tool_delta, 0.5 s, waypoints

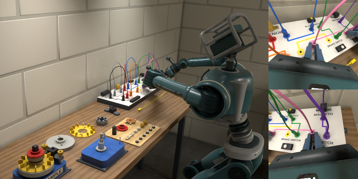R 210 650 2060, -76 62 19, 24 0 97, 11. L 108 651 1883, -37 57 73, 90 2 44, 11. Base. Camera 1523, 2 34 94, 100 -6 0

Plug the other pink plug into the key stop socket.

R486500512500495501489 L486501511500496500489 B500500500
